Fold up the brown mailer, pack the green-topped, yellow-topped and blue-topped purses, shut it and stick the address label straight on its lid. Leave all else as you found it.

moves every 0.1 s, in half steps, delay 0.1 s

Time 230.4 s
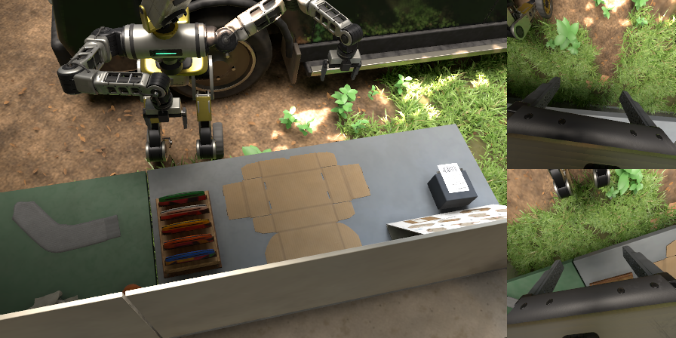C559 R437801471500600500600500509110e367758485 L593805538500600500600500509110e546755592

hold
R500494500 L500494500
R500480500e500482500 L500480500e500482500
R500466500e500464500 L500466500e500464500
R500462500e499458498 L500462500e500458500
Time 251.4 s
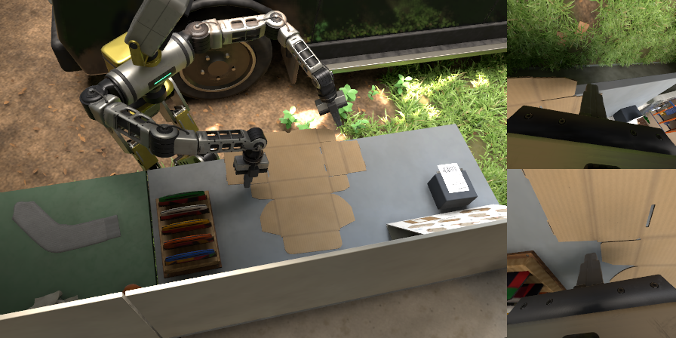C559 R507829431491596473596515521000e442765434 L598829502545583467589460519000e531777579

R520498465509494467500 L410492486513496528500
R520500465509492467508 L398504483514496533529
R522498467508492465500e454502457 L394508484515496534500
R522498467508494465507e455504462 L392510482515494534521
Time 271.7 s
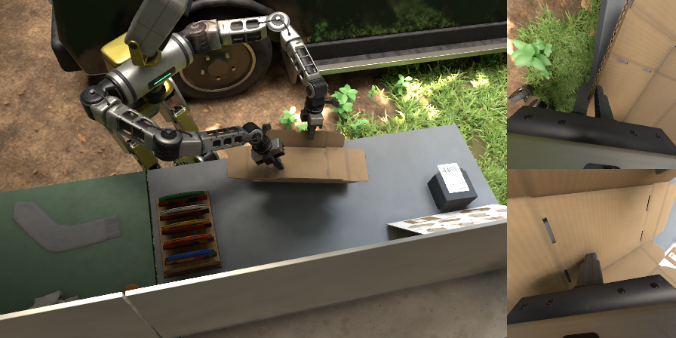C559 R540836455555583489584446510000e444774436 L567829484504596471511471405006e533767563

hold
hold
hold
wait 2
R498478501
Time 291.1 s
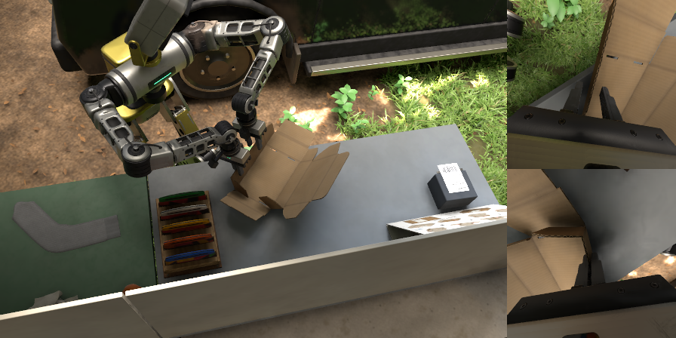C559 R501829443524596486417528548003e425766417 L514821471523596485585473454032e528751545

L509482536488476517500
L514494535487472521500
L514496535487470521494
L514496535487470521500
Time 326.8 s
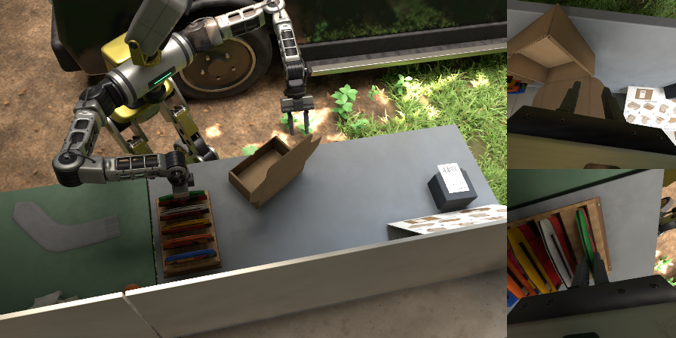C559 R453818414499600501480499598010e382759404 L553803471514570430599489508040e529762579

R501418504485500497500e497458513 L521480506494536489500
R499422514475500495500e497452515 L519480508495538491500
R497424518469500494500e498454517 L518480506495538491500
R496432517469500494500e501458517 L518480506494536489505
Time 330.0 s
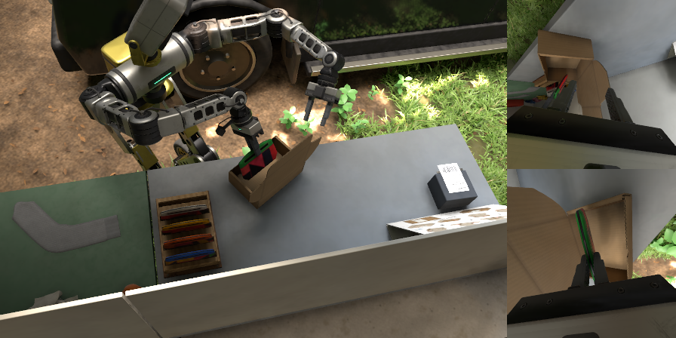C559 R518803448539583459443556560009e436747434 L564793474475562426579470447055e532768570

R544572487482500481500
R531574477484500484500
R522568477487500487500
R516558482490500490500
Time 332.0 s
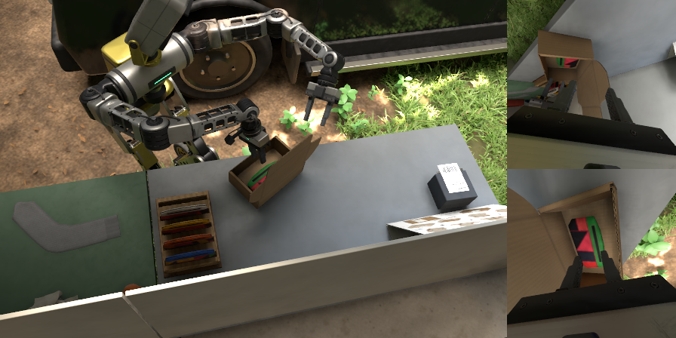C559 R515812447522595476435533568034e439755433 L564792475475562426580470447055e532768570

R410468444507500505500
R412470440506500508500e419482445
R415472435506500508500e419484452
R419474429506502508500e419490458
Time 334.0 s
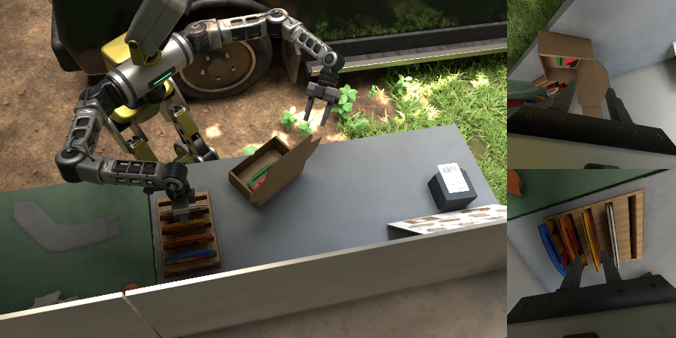C559 R457803389502599490481510598034e385755406 L564792474475562426579470447055e532768570

R496536495513500503500
R492568491519500505500
R494576492513500503500
R499564498
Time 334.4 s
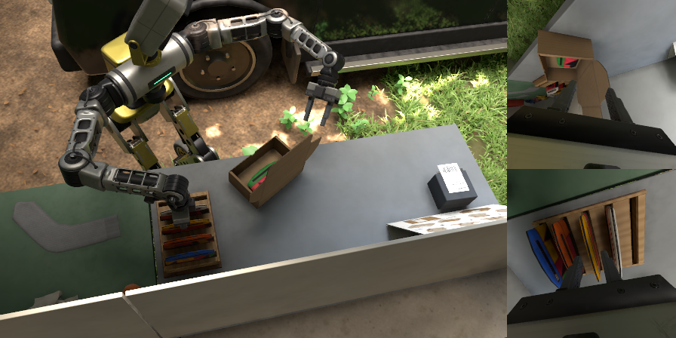C559 R456814388500600500481500598034e386761404 L564792474475562426579470447055e532768570

R500536500
R500512500500500500500
hold
R500498500502500499466
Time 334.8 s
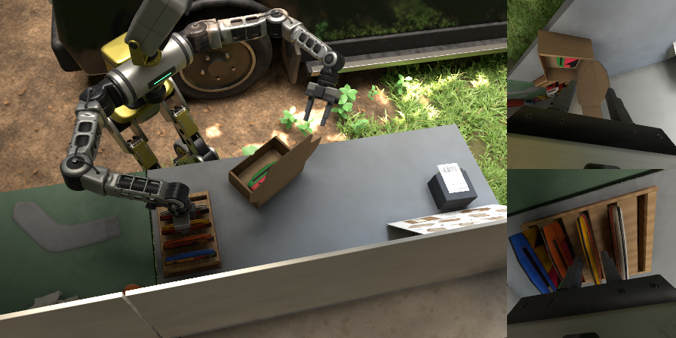C559 R456819388500600500481500598034e386763404 L564792474475562426579470447055e532768570

Re501492502
R500500500500500500500
hold
R499494498
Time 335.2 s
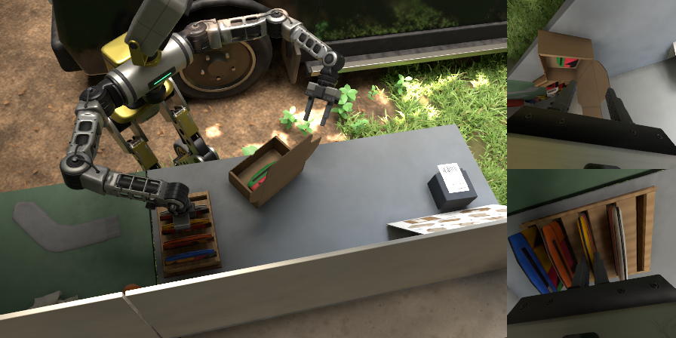C559 R456819388500600500481500598010e386762404 L564792474475562426579470447055e532768570

R499464498
R500432500494500499500
R501420507485500497500
R499422514476500496500
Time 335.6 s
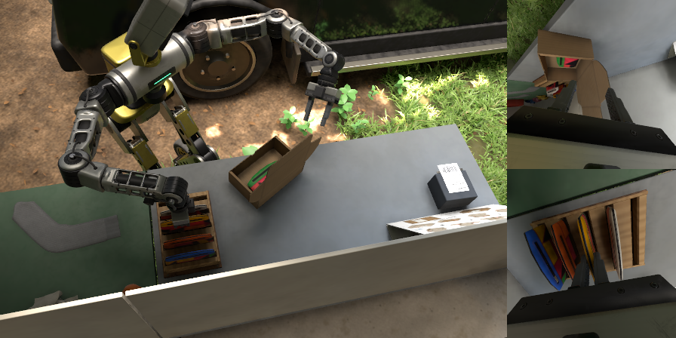C559 R456809388501600497481503598009e386759405 L564792474475562426579470447055e532768570

R497424518472500494500
R497432518472500494500e482462512
R496460511482500497500
R500486503
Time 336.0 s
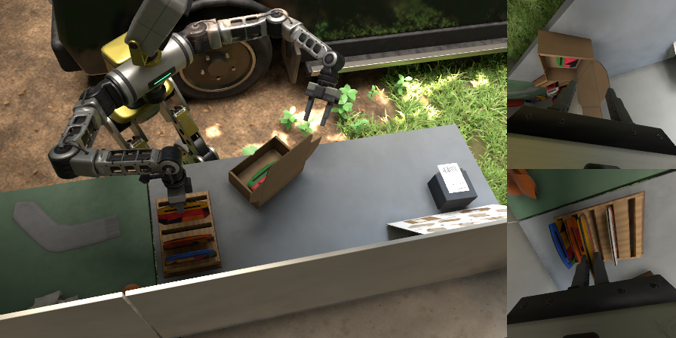C559 R455794392505597477481524595009e382751407 L564792474475562426579470447055e532768570

hold
R501500502500500500500
hold
hold
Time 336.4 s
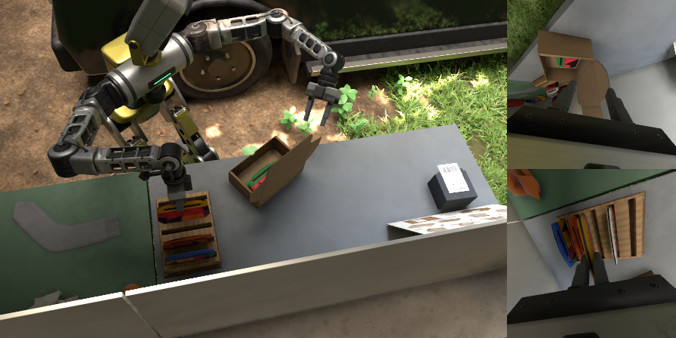C559 R456794392504597476481524595009e382751407 L564792474475562426579470447055e532768570

R519502520500484500500
R538502544500468500500
R546504553500462500500
R546504553500462500500
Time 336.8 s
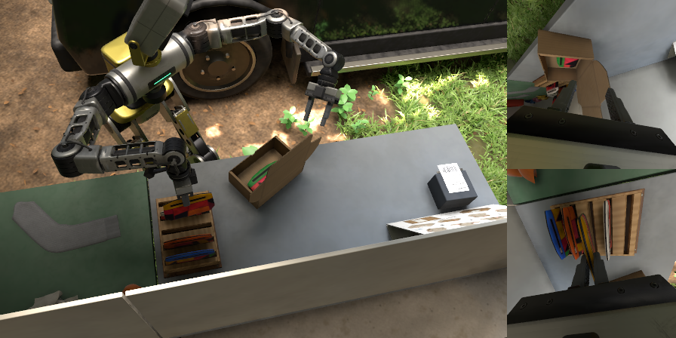C559 R461794398508597477467524591009e384750407 L564792474475562426579470447055e532768570

R545504551500464500500e532494505
R548504552500464500500e534492506
R550504555499466498500e538494508
R554504556497472497500e544494510
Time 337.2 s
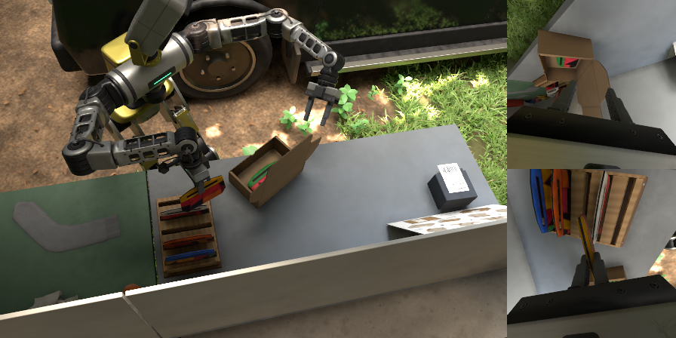C559 R472795411515597480441525577009e394749409 L564792474475562426579470447055e532768570

R562506560495480494500e550494513
R569508562492488491500e561492520
R576508564488494489500e570490528
R580508566487498487500e575490534
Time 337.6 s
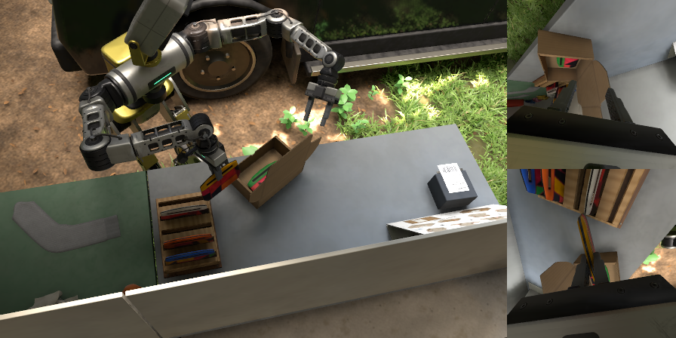C559 R485797422521595478435531569009e403748412 L564792474475562426579470447055e532768570

R581510568486500486500e577492540
R581510568486500486500e578494547
R581510568487500487500e576496554
R580510566487500487500
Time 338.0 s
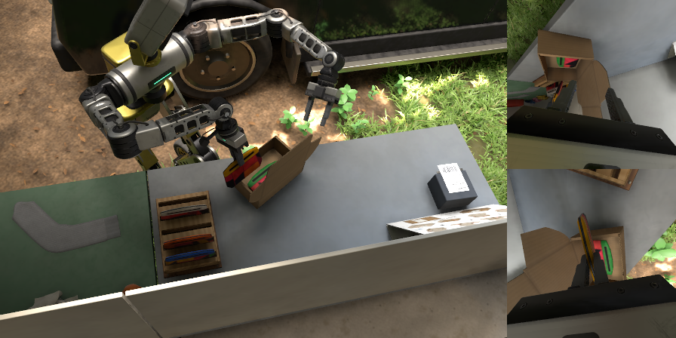C559 R503799437530590468438544565009e420746421 L564792474475562426579470447055e532768570

R578514560486498486500
R572524547484498484500
R561544517482500481500
R549562491481500480500e532528523
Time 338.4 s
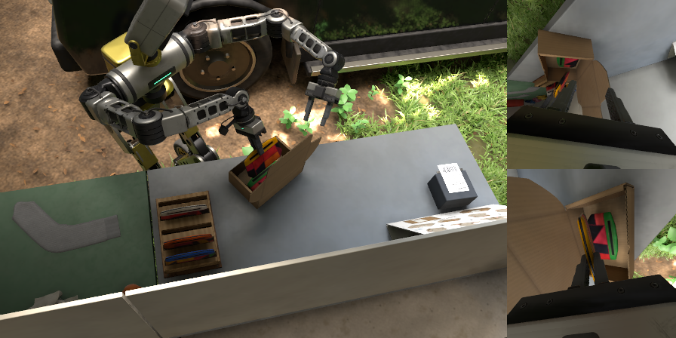C559 R519803449539582458443557559009e435748433 L564792474475562426579470447055e532768570

R538568477482500481500
R525564474486500486500
R515554480488500489500
R510542487492500494500
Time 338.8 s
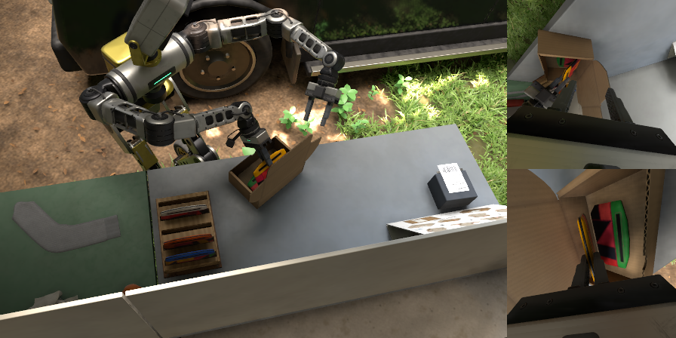C559 R527818444549570448452571551009e442757437 L564792474475562426579470447055e532768570

R503524495496500495500
R500508497500500500524
R491508505512500511500
R485512513523500522500
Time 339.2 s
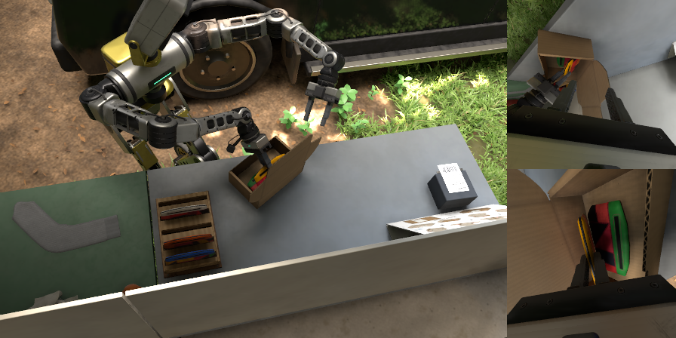C559 R527822444548572450451570552034e442759437 L564792474475562426579470447055e532768570

R483516517527500527500
R484514518527500527500
R484504518526500525500e499506498
R484488516523500522500e503498503
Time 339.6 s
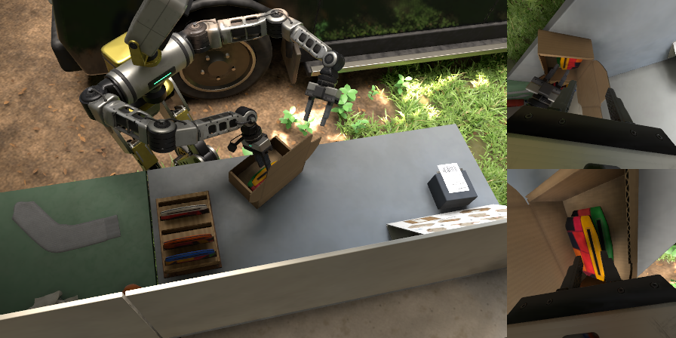C559 R524825447534587464440550563033e442761435 L564792474475562426579470447055e532768570

R487456516520500518500e498484504
R484432508513500513500
R457436486509500508500
R430456462507500505500
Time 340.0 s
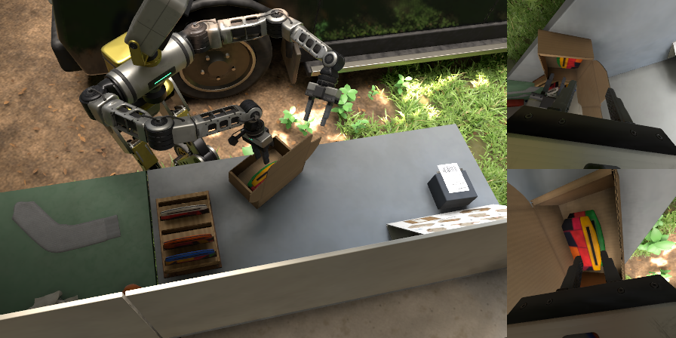C559 R518813449523594476435533568033e439756433 L564792475475562426579470447055e532768570

R416468448505500506500
R416470448505500506500e426476442
R419472445505500506500e423478447
R421472438506500508500e422486453
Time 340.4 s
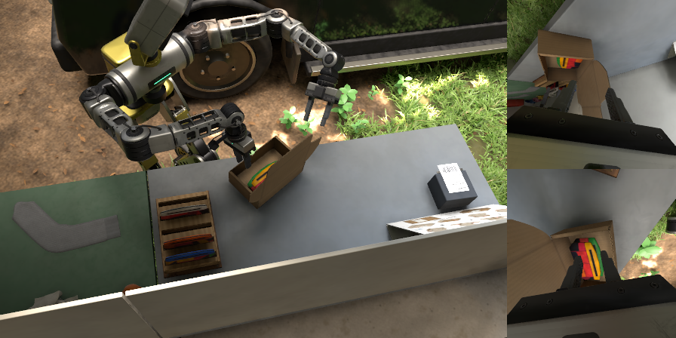C559 R500806438520596480434528569033e423751420 L564792474475562426579470447055e532768570

R423474434506500508500e423494457
R424478433506502508500e424500461
R429480429506504508500e426502467
R435482424507506505500e434504474
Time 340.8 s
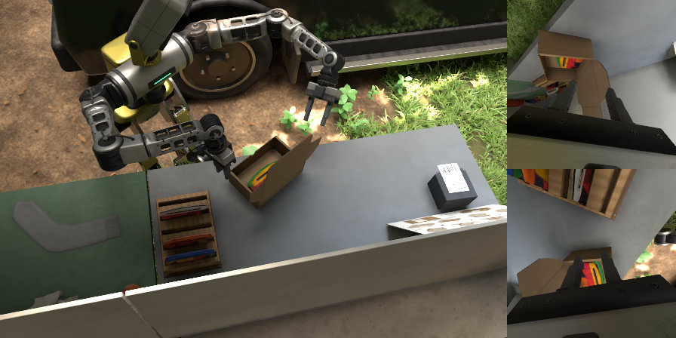C559 R484801423515598485433521571033e407751411 L564792474475562426579470447055e532768570

R444488419507510505500e442506480
R451494416505516506500
R462500410504522505500
R468506405503528503500
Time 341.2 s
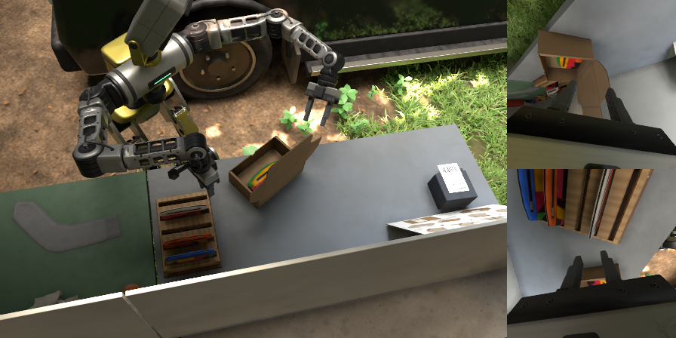C559 R473799404510599488441516579033e396753408 L564792474475562426579470447055e532768570

R474510402504530502500
R476510401504532502500e497506497
R477510400503532503500
R478508401501532502500
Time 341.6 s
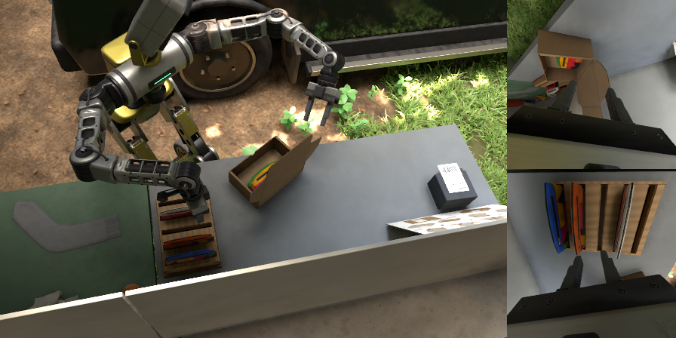C559 R468801383505599489461512591033e395755407 L564792474475562426579470447055e532768570

R478510401503532503500
R479508406501530502500
R487504443501520502500
hold
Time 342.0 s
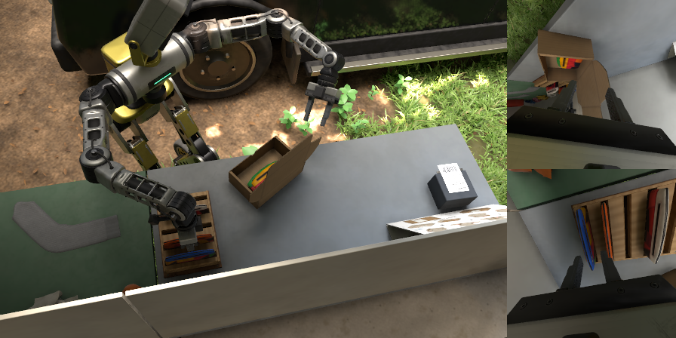C559 R463803365502600491480510597033e400758407 L564792474475562426579470447055e532768570

R502500499
hold
R500506497500500500500
R498536491510500502500
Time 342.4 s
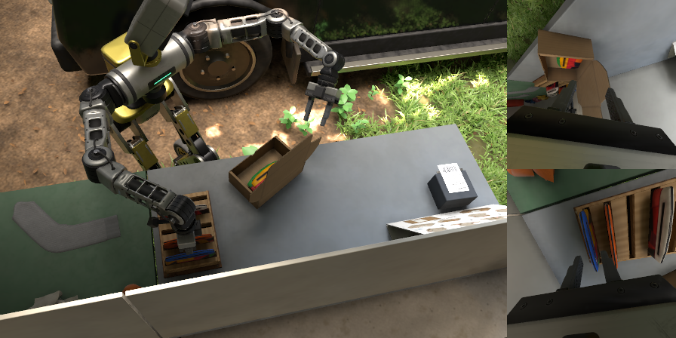C559 R463803364502600491481509598033e402759407 L564792474475562426579470447055e532768570

R494568487518500503500
R495578488515500503500
R498562494
R500534500
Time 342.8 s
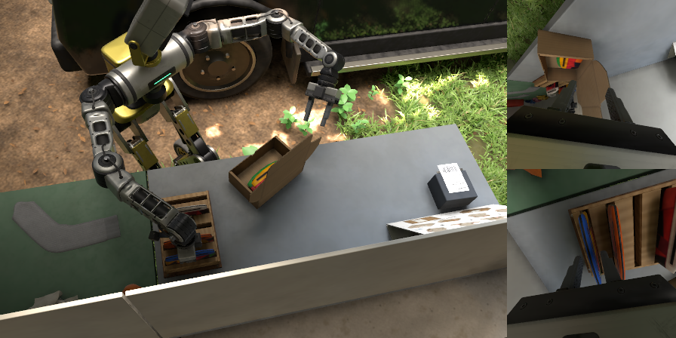C559 R462816362500600500481499598033e406765407 L564792474475562426579470447055e532768570

R500512500
hold
hold
R500500500500500500466
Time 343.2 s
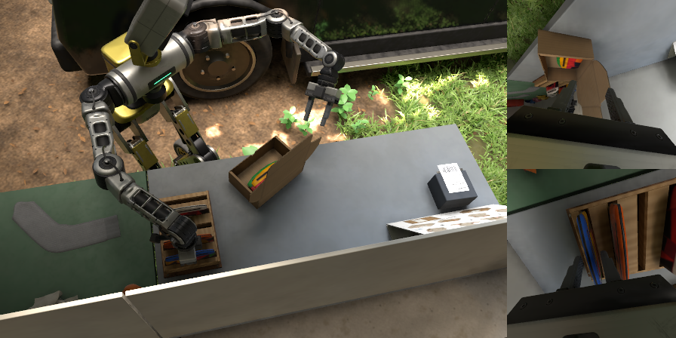C559 R462819362500600500481500598033e406767407 L564792474475562426579470447055e532768570

hold
hold
hold
R500494497
R500464497e498476507
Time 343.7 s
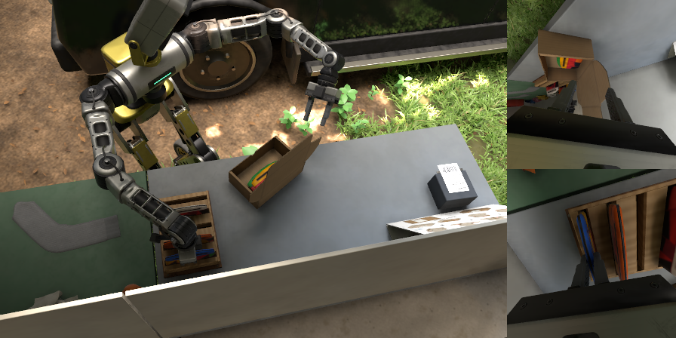C559 R462819363499600501480499598010e406767407 L564792474475562426579470447055e532768570

R500430500494500499500
R499416506485500497500
R497422513475500495500
R496424517471500493500
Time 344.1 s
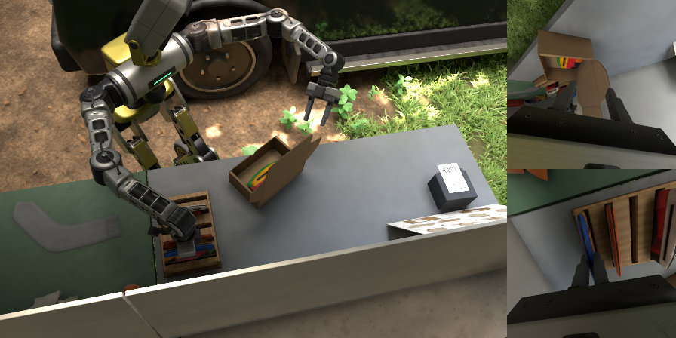C559 R462807363500600495480504598009e404761408 L564792474475562426579470447055e532768570

R497430518471500493500
R497458513482500497500
hold
hold
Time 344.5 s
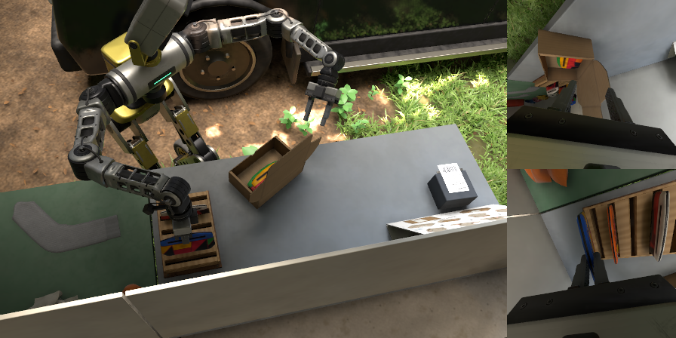C559 R462794367505597476481524595009e394754407 L564792474475562426579470447055e532768570

R500500500
R504498507500498500500e498490504
R514500543500486500500
R524502583500472500500
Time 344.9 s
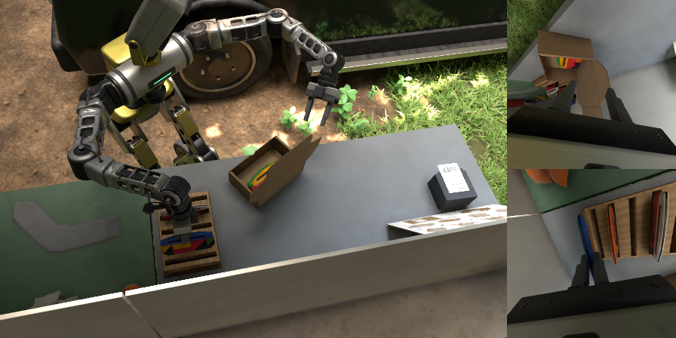C559 R462794368505597476479524595009e393752407 L564792474475562426579470447055e532768570

R528502604500466500500
R529502605502464499500
R531504604503464500500e505492503
R531504604501464502500e512490505
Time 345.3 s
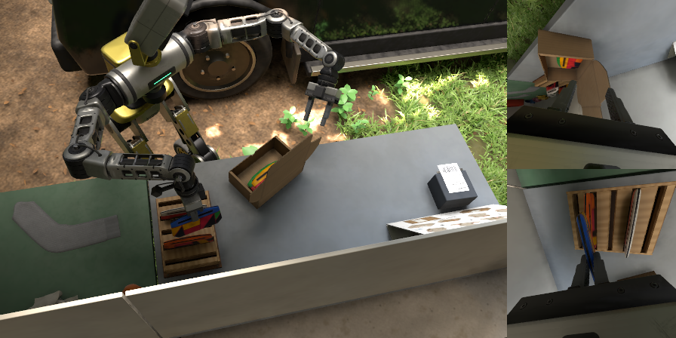C559 R468794387510597478459525588009e391752407 L564792474475562426579470447055e532768570

R534504604500466500500e521490506
R538504600499470498500e529488510
R549504592496478495500
R560506583494486492500
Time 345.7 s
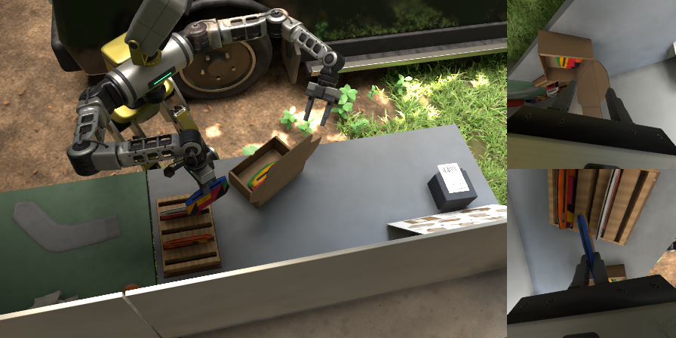C559 R475795409516597480439525575009e396750409 L564792474475562426579470447055e532768570

R569510575490492490500
R577510571487496487500e572488531
R581510571487498487500e574486540
R581508568487500487500
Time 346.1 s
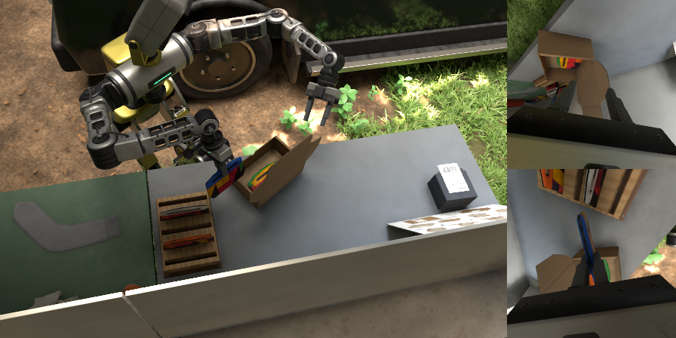C559 R490797426523594475435535568009e409748414 L564792474475562426579470447055e532768570

R583508566486500486500
R581510568486500486500
R582512565486500486500e572502563
R578516555487500485500e565504563
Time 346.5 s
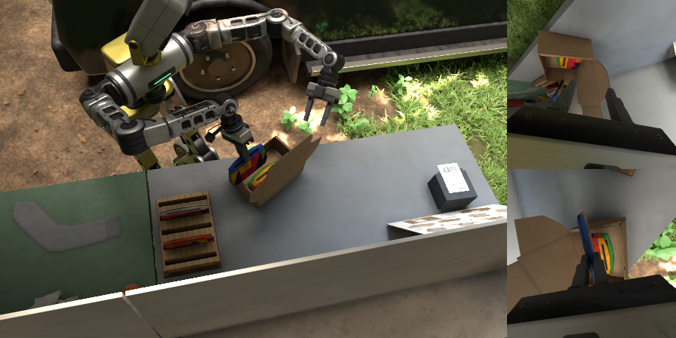C559 R510800443533587464440549563009e431747429 L564792474475562426579470447055e532768570

R568532527482500481500
R557552497478498479500
R543560480481498480500
R528560474483500483500
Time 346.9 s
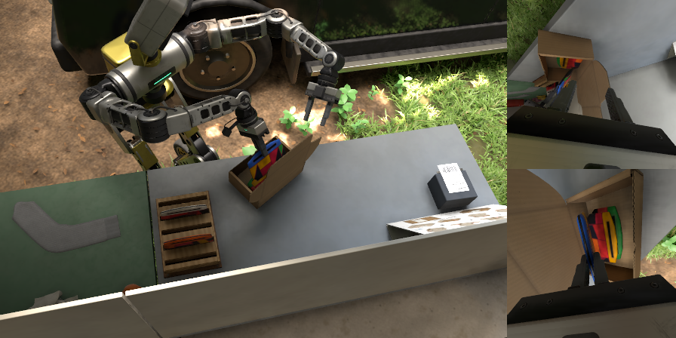C559 R524808447544576453447565555009e440752437 L564792474475562426579470447055e532768570

R516552479488500489500
R510542487492500494500
R505524493496500495500
R500510497500500500525
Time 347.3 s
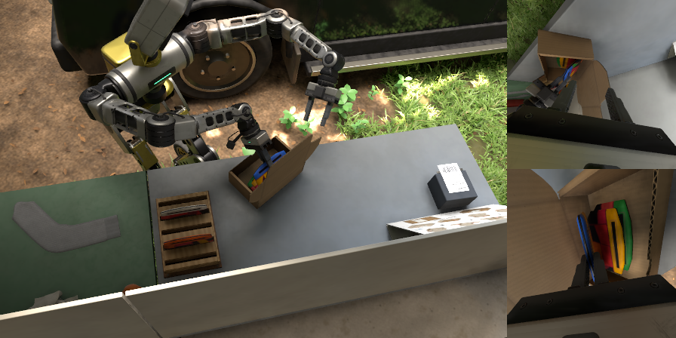C559 R527818444550569447452572550009e442757437 L564792474475562426579470447055e532768570

R493506504510500510500
R486512511521500519500
R484514516526500525500e499506496
R484514518526500525500e502508499
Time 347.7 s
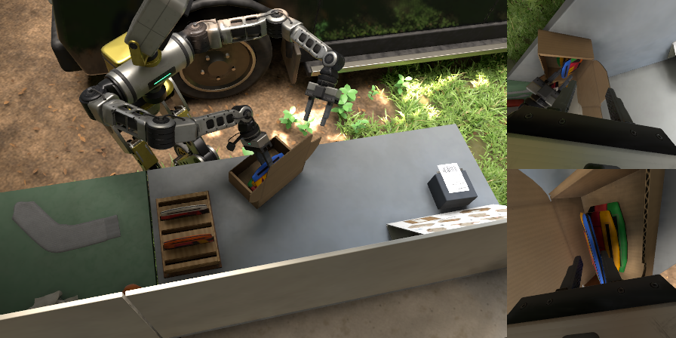C559 R526821445543578455446563556034e441758436 L564792474475562426579470447055e532768570

R484510518526500525500e502510499
R484502516525500524500
R487470516521500519500
R483440511514500514500
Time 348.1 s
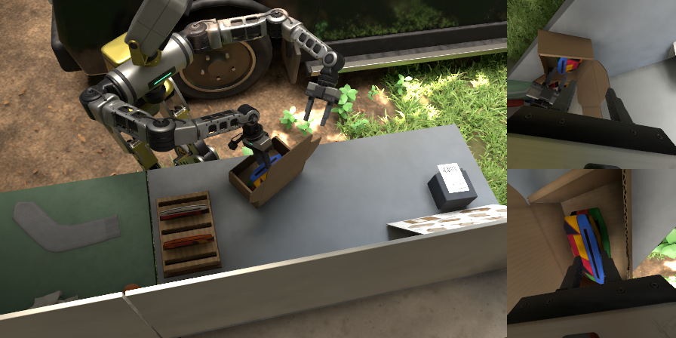C559 R523822448530590469438543565034e442760436 L564792474475562426579470447055e532768570

R464428494
R443434474500500500508
R437438461499502496500e437454451
R442438455499504496507
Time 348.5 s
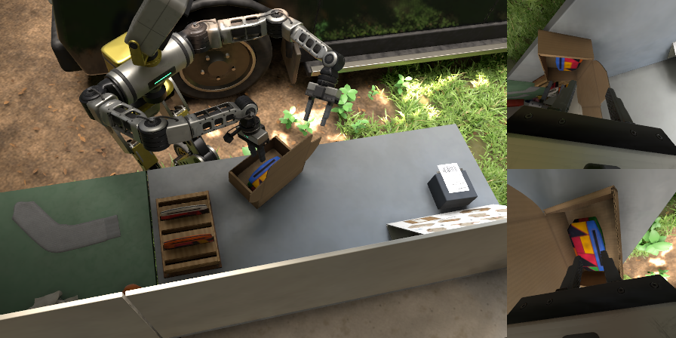C559 R515808447524594474435535568041e436754431 L564792474475562426579470447055e532768570

R450440445501508494500
R459442438504510492500
R466444430506512492500
R473448426506512492509
